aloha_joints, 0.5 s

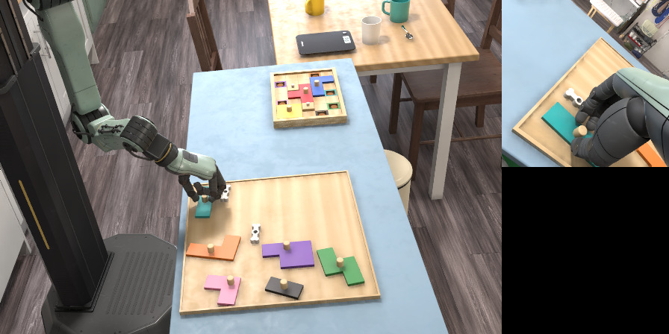R joints 47 -4 121 31 -95 -50, 423 -199 838, 0 0 -100, 98 20 0, 22, tips 19 36 149, 30 77 150, 8 76 149, -14 49 79. Torso joints 640. Base. Camera 747 -1364 1848, -13 78 -61, 99 9 -9
[0.820, -0.063, 2.110, 0.543, -1.659, -0.867, 0.19, 0.019, 0.036, 0.149, 0.030, 0.077, 0.150, 0.008, 0.076, 0.149, -0.014, 0.049, 0.079, 0.640, 0.000, 0.000, 0.000]

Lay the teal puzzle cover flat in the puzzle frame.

[0.818, -0.068, 2.108, 0.542, -1.651, -0.869, 0.13, 0.019, 0.041, 0.149, 0.030, 0.072, 0.150, 0.009, 0.072, 0.149, -0.014, 0.049, 0.079, 0.640, 0.000, 0.000, 0.000]
